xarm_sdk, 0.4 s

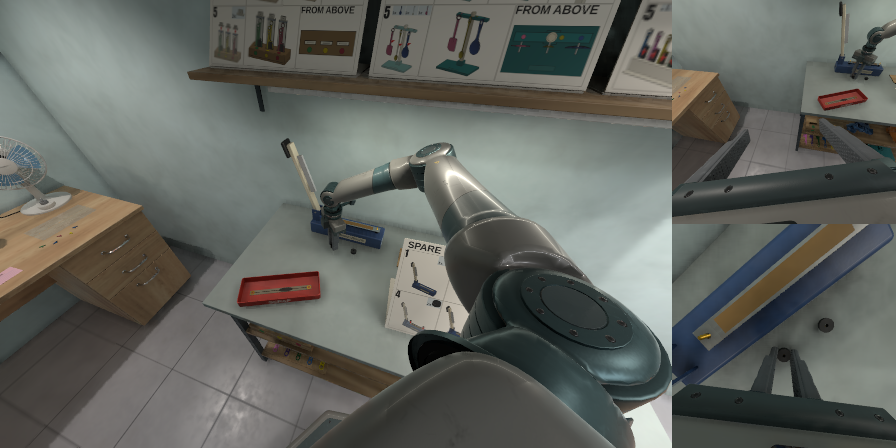R 639 -413 19, 0 0 -100, -98 19 0, 24. L 535 385 343, 57 -52 -63, -62 -78 9, 128. Base. Head -36 43. Camera 122 -48 731, 59 -43 -68, -59 -81 0
right.set_servo_cartesian([639.1, -413.2, 18.6, -179.9, -0.2, -100.9])
right.set_gripper_position(158)
left.set_servo_cartesian([535.0, 385.0, 343.3, 172.1, -50.1, -32.1])
left.set_gripper_position(850)
base.move(0.0, 0.0, 0.0)
head.move(-36.1, 43.0)

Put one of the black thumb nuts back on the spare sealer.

right.set_servo_cartesian([638.9, -413.6, 29.6, -180.0, -0.2, -97.5])
right.set_gripper_position(93)
left.set_servo_cartesian([535.1, 385.1, 343.1, 172.2, -50.2, -32.1])
